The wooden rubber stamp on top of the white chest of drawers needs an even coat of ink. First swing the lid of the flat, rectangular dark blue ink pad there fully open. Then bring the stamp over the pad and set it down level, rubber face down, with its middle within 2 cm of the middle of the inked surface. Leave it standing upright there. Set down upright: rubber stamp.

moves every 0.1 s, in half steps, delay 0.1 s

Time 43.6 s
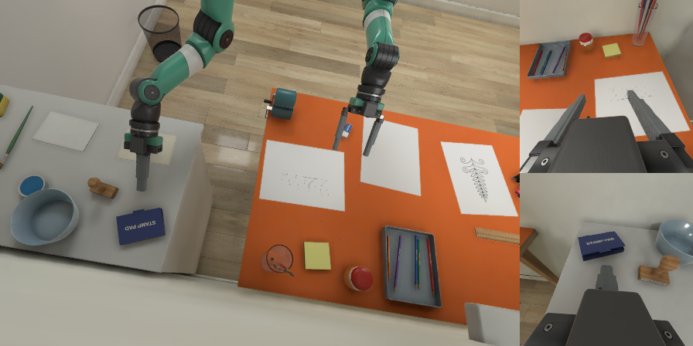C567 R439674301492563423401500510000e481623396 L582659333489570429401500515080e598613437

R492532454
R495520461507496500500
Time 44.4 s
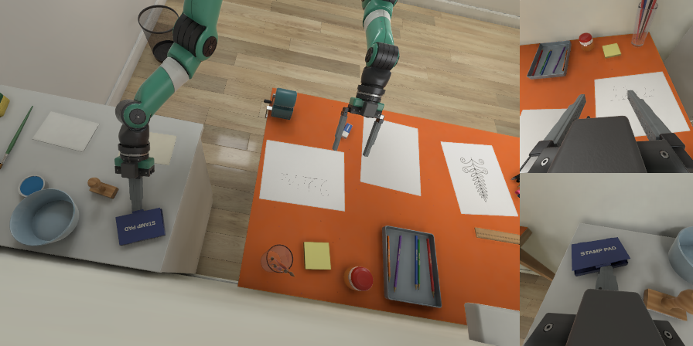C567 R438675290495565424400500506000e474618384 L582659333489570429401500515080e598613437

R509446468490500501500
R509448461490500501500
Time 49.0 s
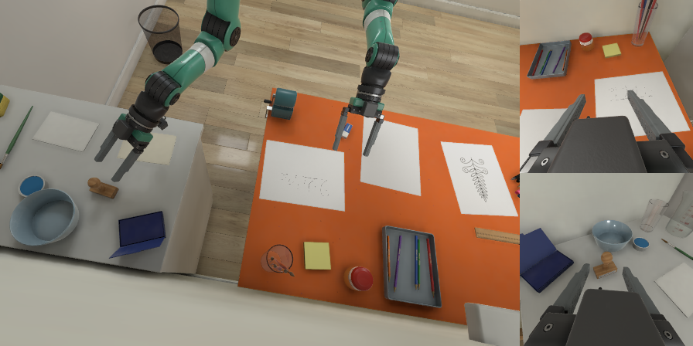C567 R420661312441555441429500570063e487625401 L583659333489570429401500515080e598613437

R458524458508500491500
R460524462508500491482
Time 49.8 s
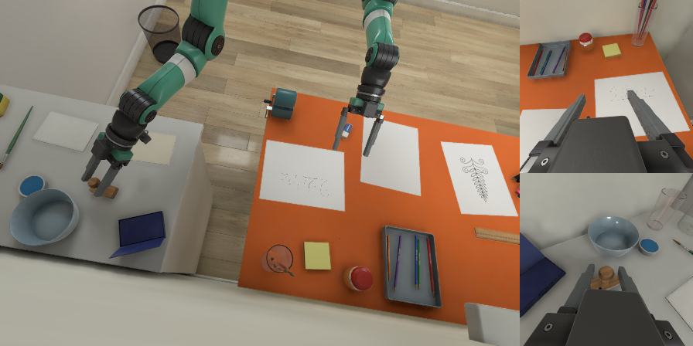C567 R410667302445562444429500570045e478620387 L582659333489570429401500515080e598613437

R500500500500500500460
R500500500500500500469
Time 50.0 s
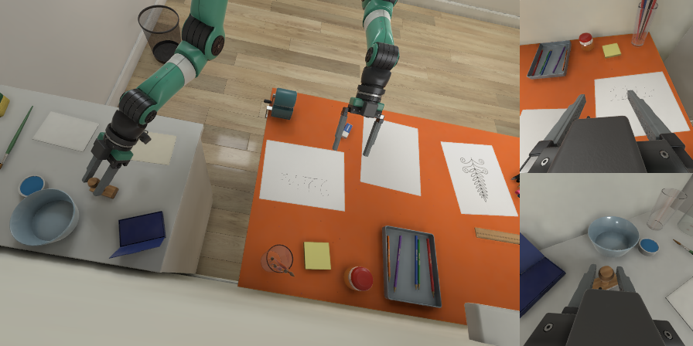C567 R410667302445562444429500570028e478620387 L582659333489570429401500515080e598613437

hold
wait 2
R501490498500496500500
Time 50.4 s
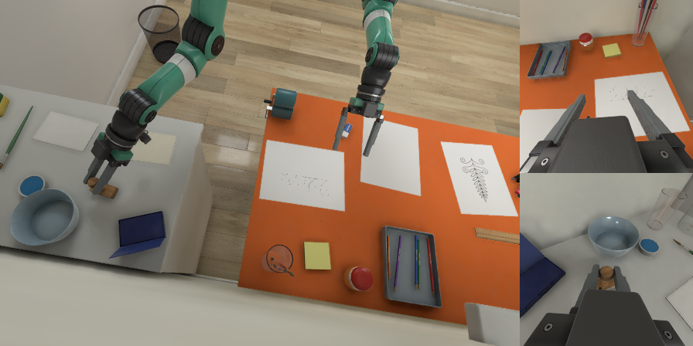C567 R410667302445562444429500570027e478620387 L582659333489570429401500515080e598613437

R506476494500492500500
R517456485500482500500
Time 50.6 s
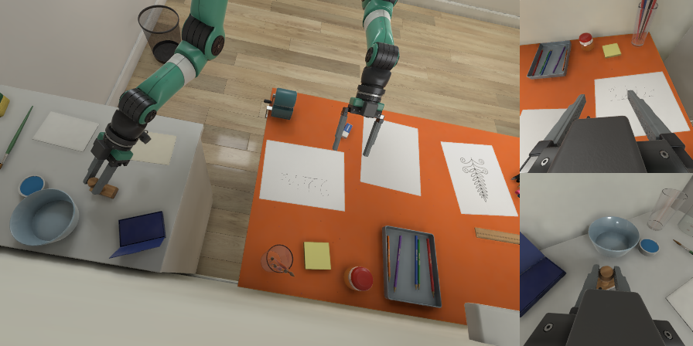C567 R411667302445562443428500570027e478620387 L583659333489570429401500515080e598613437

R533446471500474500500
R557456449500464500500
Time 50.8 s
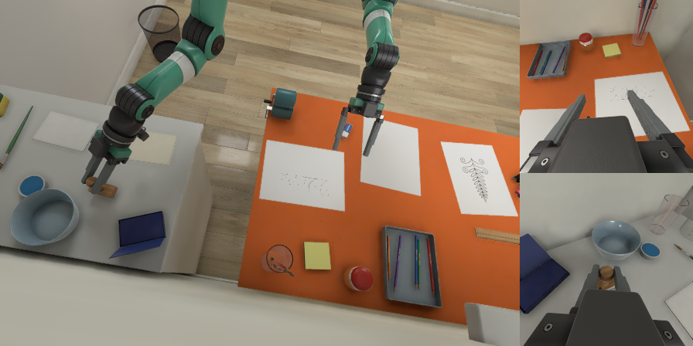C567 R413662301449562440424500564027e478621388 L583659333489570429401500515080e598613437

R580474428500458500500
R597492413500456500500
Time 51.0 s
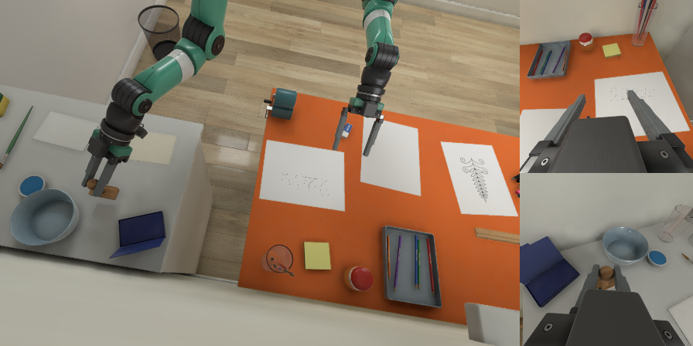C567 R417659297454562436418500558027e478621388 L582659333489570429401500515080e598613437

R602498409500456500500
R598506416500458500500
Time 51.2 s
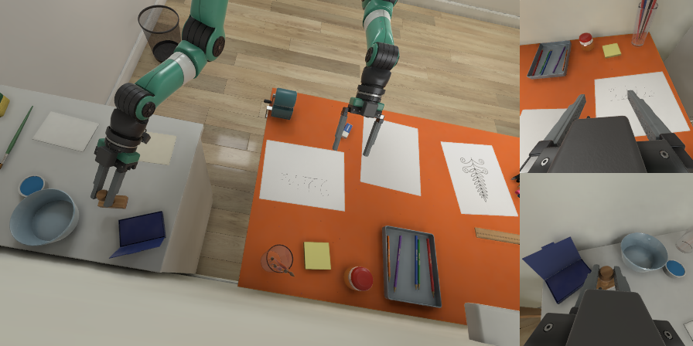C567 R425658289463562431412500547027e478620386 L583659333489570429401500515080e598613437

R587510425500462500500
R567514446498472499500
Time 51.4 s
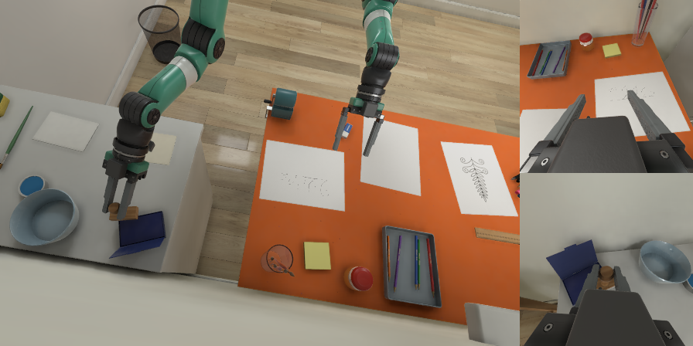C567 R433659282471562427407499536027e479619382 L583659333489570429401500515080e598613437

R546512463498480499500
R524508482
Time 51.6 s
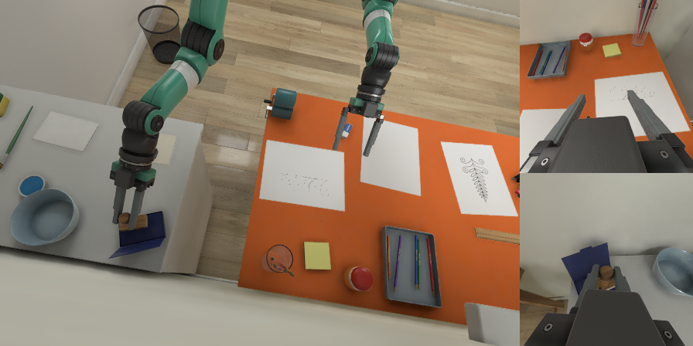C567 R440660277479562424404500527027e478617379 L583659333489570429401500515080e598613437

R510504492
hold
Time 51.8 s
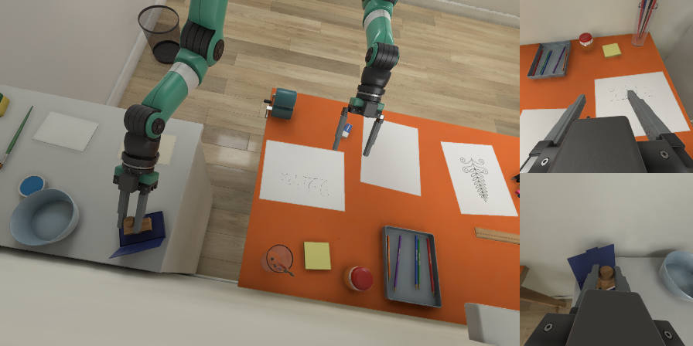C567 R441661276480561424403500525027e478617378 L583659333489570429401500515080e598613437

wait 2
R500508500
R500514500
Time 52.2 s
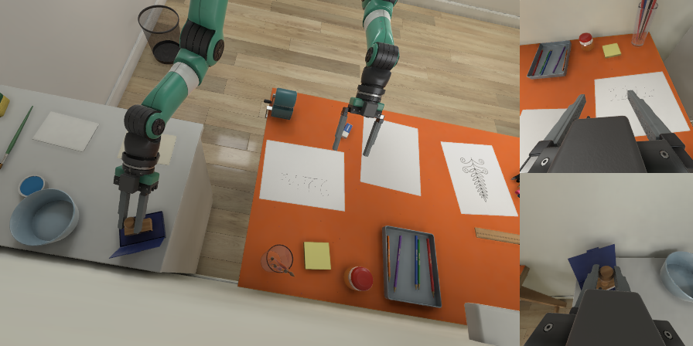C567 R441661276480561424403500525027e478617378 L583659333489570429401500515080e598613437

R500520500
R500520500
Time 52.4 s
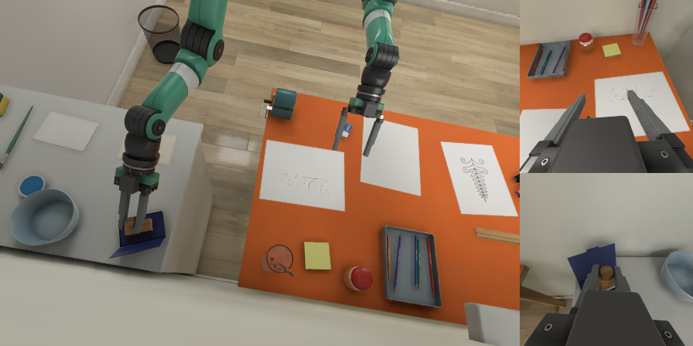C567 R441662276480562424403500525027e478617378 L583659333489570429401500515080e598613437

R500516500
hold
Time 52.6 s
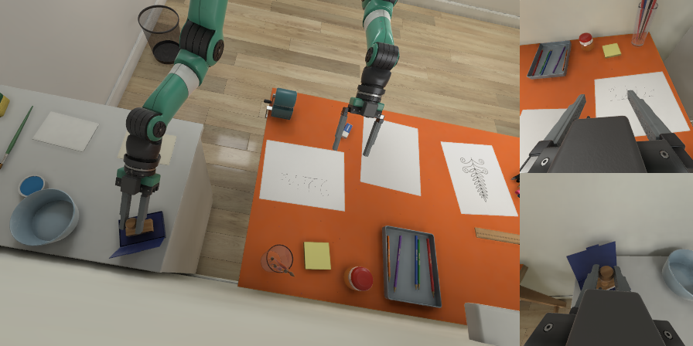C567 R441664276480562424403500525027e478617378 L583659333489570429401500515080e598613437

hold
hold
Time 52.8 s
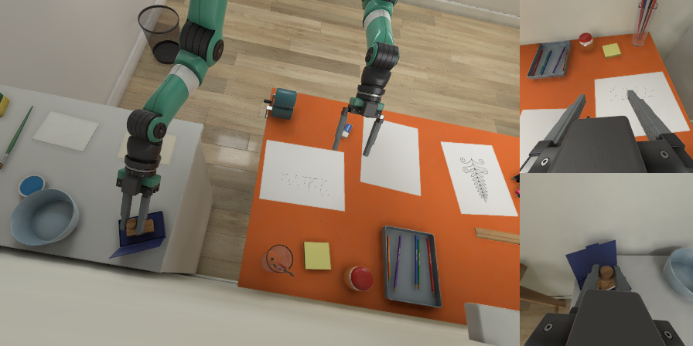C567 R441664276480561424403500525027e478617378 L582659333489570429401500515080e598613437

R499502502500500500532
hold
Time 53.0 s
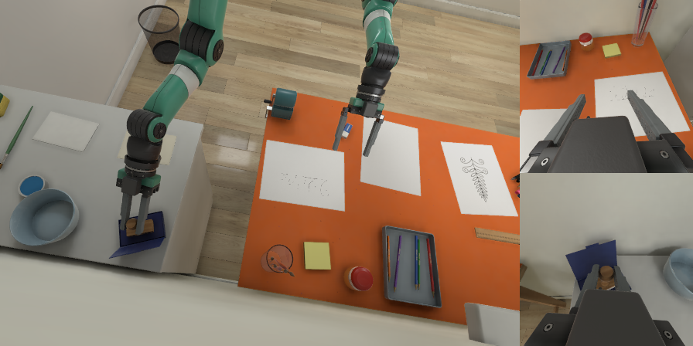C567 R441664276480561424403500525028e478617378 L582659333489570429401500515080e598613437

hold
R500500500
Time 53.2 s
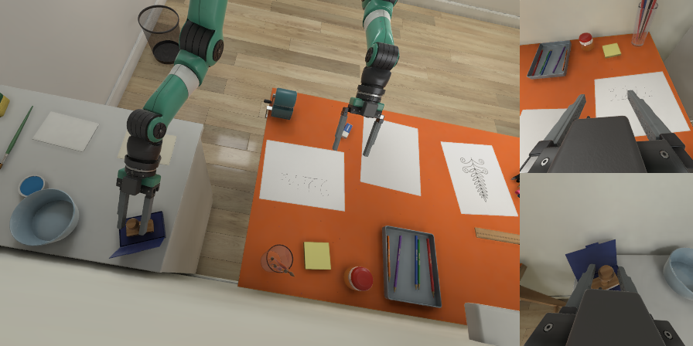C567 R441665276480561424403500525049e478617378 L583659333489570429401500515080e598613437

hold
hold
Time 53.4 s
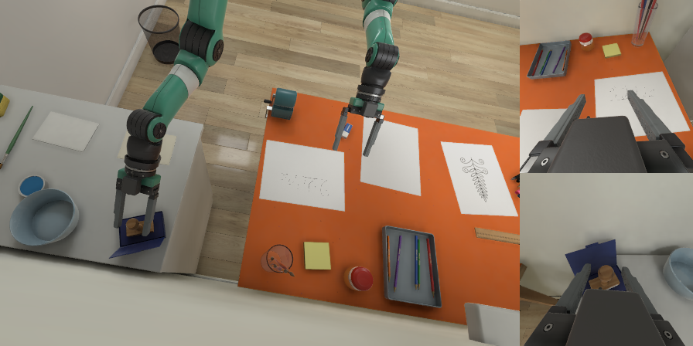C567 R441665276480561424403500525059e478617378 L583659333489570429401500515080e598613437

hold
R502496508
R506490520497500501500
R512478544494500501500
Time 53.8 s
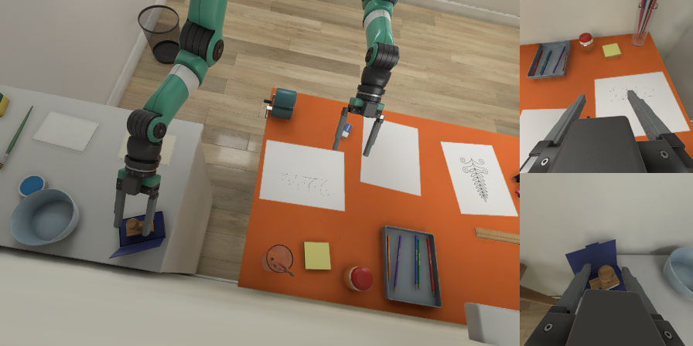C567 R441664276480561423403500525059e479617379 L582659333489570429401500515080e598613437

R518470564492500502500
R521462578491500503500
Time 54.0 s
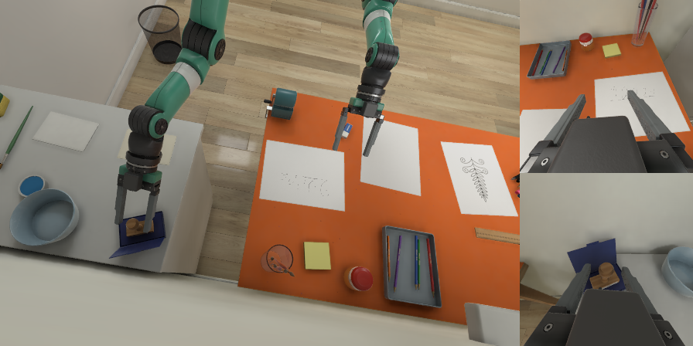C567 R442663279480560423403500525059e480619381 L582659333489570429401500515080e598613437

R521462581491500503500
R517466566491500503500
